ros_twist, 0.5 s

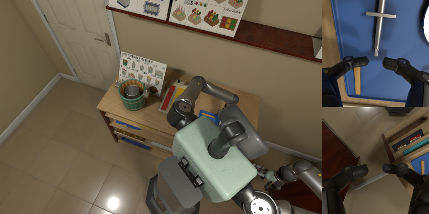R 375 -265 221, -1 0 -100, -9 100 0, 22, tips 0 -20 128, 23 103 129, 0 19 130, -23 102 130. L 548 211 37, 4 3 -100, -81 -59 -5, 21, tips 0 21 129, 23 -103 129, 0 -18 131, -23 -103 129. Base. Camera -261 -50 1327, 32 42 -85, 82 -57 3

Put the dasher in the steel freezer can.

right_twist: {linear: {x: 0.000, y: 0.000, z: 0.000}, angular: {x: 0.00, y: 0.00, z: 0.00}}
right_gripper: {position: 0.021}
right_thumb: {thumb_x: 0.000, thumb_y: 0.000, thumb_z: 0.000}
right_index: {index_x: 0.000, index_y: 0.000, index_z: 0.000}
right_middle: {middle_x: 0.000, middle_y: 0.000, middle_z: 0.000}
right_ring: {ring_x: 0.000, ring_y: 0.000, ring_z: 0.000}
left_twist: {linear: {x: 0.000, y: 0.000, z: -0.023}, angular: {x: 0.00, y: 0.01, z: -0.01}}
left_gripper: {position: 0.021}
left_thumb: {thumb_x: 0.000, thumb_y: 0.000, thumb_z: 0.000}
left_index: {index_x: 0.000, index_y: 0.000, index_z: 0.000}
left_middle: {middle_x: 0.000, middle_y: 0.000, middle_z: 0.000}
left_ring: {ring_x: 0.000, ring_y: 0.000, ring_z: 0.000}
cmd_vel: {linear: {x: 0.000, y: 0.000}, angular: {z: 0.000}}
